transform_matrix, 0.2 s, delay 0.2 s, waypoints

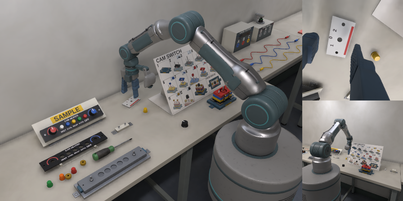R 654 192 61, -9 -4 -100, -91 -40 9, 62. Base. Camera -475 775 956, 69 -42 -59, -52 -86 0
matrix: 0.401 -0.912 -0.086 0.654 -0.916 -0.398 -0.040 0.192 0.003 0.095 -0.995 0.061; gripper: 0.062
base: 0.000 0.000 0.000

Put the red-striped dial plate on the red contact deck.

matrix: 0.399 -0.913 -0.089 0.656 -0.917 -0.397 -0.040 0.191 0.002 0.097 -0.995 0.028
